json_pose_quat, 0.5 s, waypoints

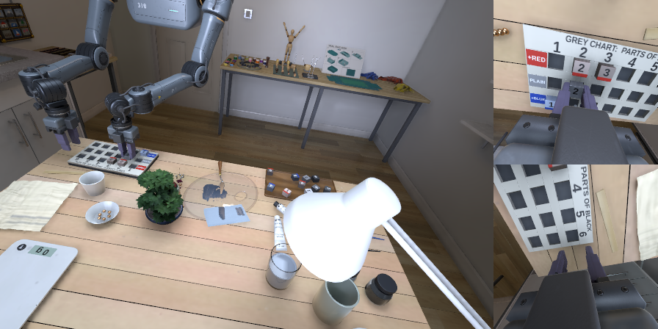R 527 -195 72, 0 0 -100, 100 -1 0, 38. L 484 -1 38, 0 0 -100, -3 -100 0, 24. Base. Camera 1196 492 616, -80 -2 -59, -12 98 13
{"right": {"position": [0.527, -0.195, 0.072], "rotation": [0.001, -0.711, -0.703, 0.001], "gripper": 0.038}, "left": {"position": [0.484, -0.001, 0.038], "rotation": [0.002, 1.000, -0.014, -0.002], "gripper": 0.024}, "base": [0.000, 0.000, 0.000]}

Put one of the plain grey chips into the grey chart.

{"left": {"position": [0.484, -0.001, 0.036], "rotation": [0.002, 1.000, -0.017, -0.001], "gripper": 0.039}}
